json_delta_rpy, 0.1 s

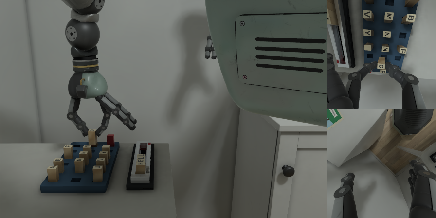R 413 -477 246, 0 0 -100, 0 100 0, 126, tips 0 -75 145, 23 74 147, 0 74 147, -23 74 147. L 539 -22 76, -3 -2 -100, 77 64 -3, 14, tips 0 16 145, 23 -103 128, 0 -15 148, -23 -103 129. Base. Camera -24 403 325, 59 -76 -27, -78 -62 1

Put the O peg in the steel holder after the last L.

{"left": {"position": {"x": -20.7, "y": -4.1, "z": 3.1}, "rotation": {"roll": 0.1, "pitch": 0.2, "yaw": 0.0}, "grip": 0.00}}
